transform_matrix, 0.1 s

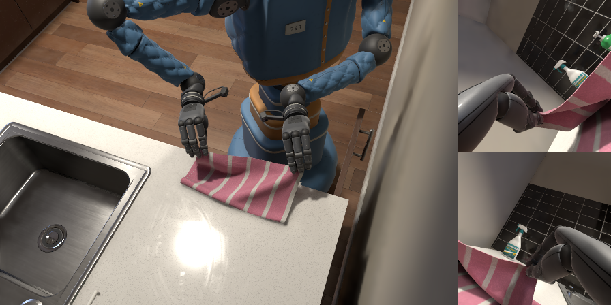R 413 -463 1002, 80 -17 -57, 51 -32 80, 0, tips 17 37 125, 24 49 124, 6 49 126, -13 48 121. L 559 -268 1002, 83 -24 -50, -43 32 -85, 0, tips 17 -36 124, 24 -51 125, 6 -48 125, -13 -47 121. Camera 990 -549 1817, -55 15 -82, 38 92 -8
right matrix: 0.319 0.506 0.801 0.413 0.932 -0.321 -0.169 -0.463 0.171 0.801 -0.574 1.002; gripper: 0.000; thumb: 0.017 0.037 0.125; index: 0.024 0.049 0.124; middle: 0.006 0.049 0.126; ring: -0.013 0.048 0.121
left matrix: -0.359 -0.426 0.831 0.559 -0.919 0.316 -0.235 -0.268 -0.162 -0.848 -0.504 1.002; gripper: 0.000; thumb: 0.017 -0.036 0.124; index: 0.024 -0.051 0.125; middle: 0.006 -0.048 0.125; ring: -0.013 -0.047 0.121

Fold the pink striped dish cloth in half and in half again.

right matrix: 0.275 0.620 0.735 0.426 0.943 -0.323 -0.080 -0.462 0.188 0.715 -0.673 1.038; thumb: 0.018 0.053 0.119; index: 0.023 0.042 0.121; middle: 0.006 0.043 0.122; ring: -0.012 0.048 0.121
left matrix: -0.311 -0.468 0.827 0.558 -0.934 0.310 -0.177 -0.260 -0.174 -0.828 -0.533 1.037; thumb: 0.018 -0.050 0.120; index: 0.023 -0.041 0.122; middle: 0.006 -0.044 0.122; ring: -0.012 -0.047 0.121
